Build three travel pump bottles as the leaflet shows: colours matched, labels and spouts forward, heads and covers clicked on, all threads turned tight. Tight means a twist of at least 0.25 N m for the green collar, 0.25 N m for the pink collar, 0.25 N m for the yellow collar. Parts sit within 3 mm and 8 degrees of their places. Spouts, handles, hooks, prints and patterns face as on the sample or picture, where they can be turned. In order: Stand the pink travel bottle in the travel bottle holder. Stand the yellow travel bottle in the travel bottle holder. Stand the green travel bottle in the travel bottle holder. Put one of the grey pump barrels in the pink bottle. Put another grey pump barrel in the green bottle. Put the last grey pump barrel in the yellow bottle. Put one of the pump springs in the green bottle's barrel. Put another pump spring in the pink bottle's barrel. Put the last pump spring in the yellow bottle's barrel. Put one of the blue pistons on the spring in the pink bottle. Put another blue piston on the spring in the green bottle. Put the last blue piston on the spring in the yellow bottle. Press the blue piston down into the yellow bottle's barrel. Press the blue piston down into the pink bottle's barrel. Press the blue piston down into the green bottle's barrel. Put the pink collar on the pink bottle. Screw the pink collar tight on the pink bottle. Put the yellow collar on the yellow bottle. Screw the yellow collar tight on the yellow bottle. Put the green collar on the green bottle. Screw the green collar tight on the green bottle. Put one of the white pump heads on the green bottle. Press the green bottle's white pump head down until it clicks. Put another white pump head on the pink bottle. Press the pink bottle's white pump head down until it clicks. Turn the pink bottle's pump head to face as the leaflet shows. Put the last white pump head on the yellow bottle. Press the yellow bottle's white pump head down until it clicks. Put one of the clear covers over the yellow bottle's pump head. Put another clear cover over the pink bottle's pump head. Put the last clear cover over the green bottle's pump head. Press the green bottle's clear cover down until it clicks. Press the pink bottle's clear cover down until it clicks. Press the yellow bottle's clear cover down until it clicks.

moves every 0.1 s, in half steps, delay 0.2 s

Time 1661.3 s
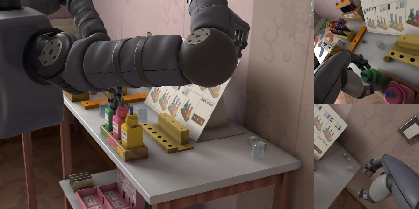C520 R540566523500600500578500562037t515521625i524573625m506573625r490540566l479539560e520543430 L467616584500600500489500401038t515480625i524427625m506427625r490460566l478461560e428538622

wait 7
L500500500502500500500
hold
hold
hold
hold
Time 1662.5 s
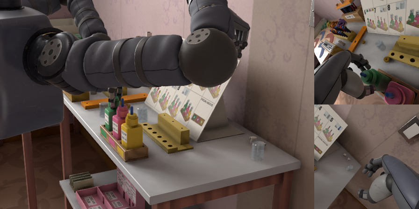C520 R540566523500600500578500562037t515521625i524573625m506573625r490540566l479539560e520543430 L467616584500600501489501401038t515480625i524427625m506427625r490460566l478461560e428538622

L500498500
L500498500498500500500
hold
hold
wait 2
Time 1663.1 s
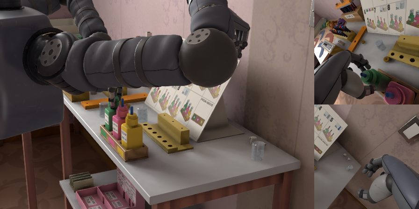C520 R540566523500600500578500562037t515521625i524573625m506573625r490540566l479539560e520543430 L467616584500600500489500401038t515480625i524427625m506427625r490460566l478461560e428538622

L500502498
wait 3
L498500500
hold
L499500502
hold
hold
